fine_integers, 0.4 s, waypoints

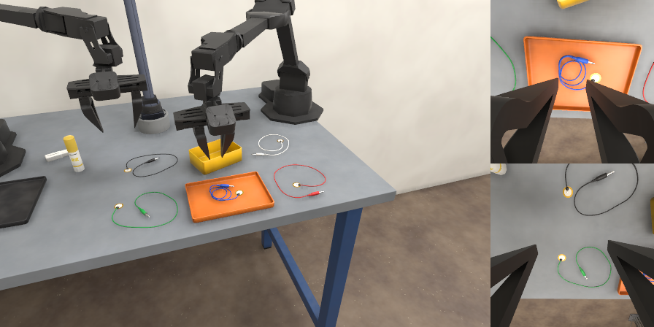R 289 -93 1004, -2 -2 -100, 2 100 -2, 66. L 410 93 955, -1 2 -100, 8 100 1, 26. Camera 1003 -56 1316, -79 29 -54, 35 93 -2
28916,-9309,100426,-376,-31255,244,6600,41029,9343,95519,-1210,-31333,-235,2600

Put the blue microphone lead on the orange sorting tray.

28917,-9300,100420,-355,-31253,270,6600,39861,10610,98808,-1185,-31349,-214,2601
